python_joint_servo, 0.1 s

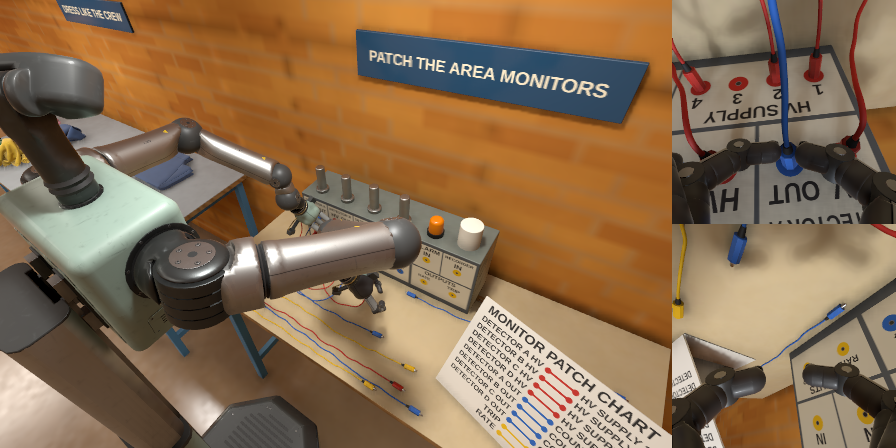R joints 78 34 -119 104 -77 -49 131, 507 -298 147, 40 -41 -82, 78 62 6, 26, tips 0 -23 129, 23 102 130, 0 21 130, -23 103 129. L joints 82 13 -115 81 -51 -34 55, 655 63 172, 53 5 -85, 12 98 13, 9, tips 0 17 129, 23 -91 138, 0 -10 130, -23 -90 138. Torso joints 926. Base. Camera -61 -646 1071, 55 48 -68, 59 -80 -9
right.servo_j([1.366, 0.595, -2.078, 1.812, -1.347, -0.850, 2.288])
right.gripper.move(0.026)
right.move_thumb(0.000, -0.023, 0.129)
right.move_index(0.023, 0.102, 0.130)
right.move_middle(0.000, 0.021, 0.130)
right.move_ring(-0.023, 0.103, 0.129)
left.servo_j([1.438, 0.234, -2.015, 1.407, -0.894, -0.589, 0.965])
left.gripper.move(0.009)
left.move_thumb(0.000, 0.017, 0.129)
left.move_index(0.023, -0.091, 0.138)
left.move_middle(0.000, -0.010, 0.130)
left.move_ring(-0.023, -0.090, 0.138)
torso.move(0.926)
base.move(0.000, 0.000, 0.000)

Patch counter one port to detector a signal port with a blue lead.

right.servo_j([1.374, 0.564, -2.124, 1.809, -1.338, -0.839, 2.356])
right.move_index(0.023, 0.102, 0.129)
right.move_ring(-0.023, 0.104, 0.129)
left.servo_j([1.463, 0.259, -1.997, 1.498, -0.954, -0.617, 1.026])
left.gripper.move(0.030)
left.move_thumb(0.000, 0.024, 0.130)
left.move_index(0.023, -0.103, 0.129)
left.move_middle(0.000, -0.024, 0.130)
left.move_ring(-0.023, -0.102, 0.129)
torso.move(0.927)
